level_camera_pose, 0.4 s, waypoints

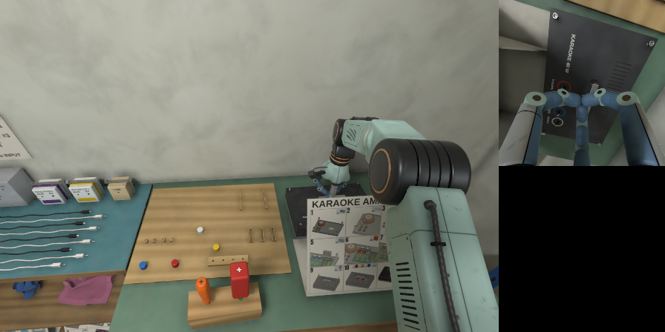R 273 632 571, -4 100 -6, 18 7 98, 3, tips 0 -10 133, 9 4 133, -8 5 133. Base. Camera 762, 0 66 75, 100 0 0
R568658393496600494518507598003t500500500i500500500m500500500 B500500500

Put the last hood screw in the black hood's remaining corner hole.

R605659383490599487536516592000t500505496i497498498m505496496
